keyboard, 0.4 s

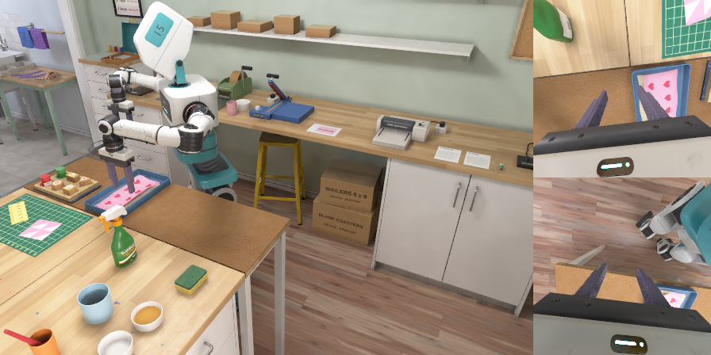R -708 801 1839, 1 100 -1, 89 -1 -45, 70. L -560 801 1318, 0 100 0, -89 0 46, 70. Base. Camera 1837, -1 50 86, 100 2 0

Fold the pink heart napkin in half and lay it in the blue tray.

R> a19 r5 w25 L> d7 r5 s6
